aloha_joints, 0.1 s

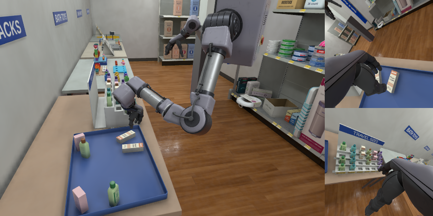R joints 24 37 132 -142 110 -155, 432 -248 468, 0 0 -100, 100 0 0, 96, tips 15 -12 123, 26 105 124, 5 106 125, -16 106 122, -40 102 103. L joints -8 34 117 66 -84 -73, 374 301 222, 17 2 -99, -5 100 1, 39, tips 15 -20 125, 23 -74 125, 5 -73 125, -11 -40 66, -27 -38 59. Torso joints 756. Base. Camera -147 1004 742, 42 -79 -44, -88 -48 3
[-0.142, 0.593, 2.039, 1.159, -1.463, -1.274, 0.40, 0.015, -0.020, 0.125, 0.023, -0.074, 0.125, 0.005, -0.073, 0.125, -0.011, -0.040, 0.066, -0.027, -0.038, 0.059, 0.410, 0.645, 2.298, -2.470, 1.920, -2.702, 1.00, 0.015, -0.012, 0.123, 0.026, 0.105, 0.124, 0.005, 0.106, 0.125, -0.016, 0.106, 0.122, -0.040, 0.102, 0.103, 0.756, 0.000, 0.000, 0.000]

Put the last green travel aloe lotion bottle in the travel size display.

[-0.174, 0.675, 2.016, 1.232, -1.399, -1.314, 0.41, 0.015, -0.019, 0.125, 0.023, -0.074, 0.125, 0.005, -0.073, 0.125, -0.011, -0.040, 0.066, -0.027, -0.038, 0.059, 0.410, 0.642, 2.299, -2.472, 1.921, -2.703, 1.00, 0.015, -0.012, 0.123, 0.026, 0.105, 0.124, 0.005, 0.106, 0.125, -0.016, 0.106, 0.122, -0.040, 0.102, 0.103, 0.756, 0.000, 0.000, 0.000]
